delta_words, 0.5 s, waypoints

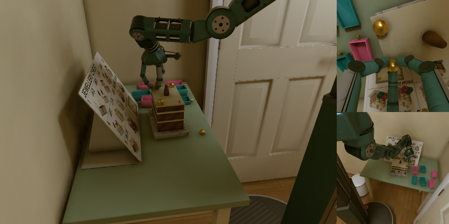R -58 380 901, 0 100 0, -56 0 -83, 16, tips 0 -16 152, 14 8 152, -15 9 153. Base. Camera 1331, 0 49 87, 100 1 0

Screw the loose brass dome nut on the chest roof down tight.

R left 1 up 2 away 3 ccw 45 open 9t500495500i504502500m496503500 B500500500
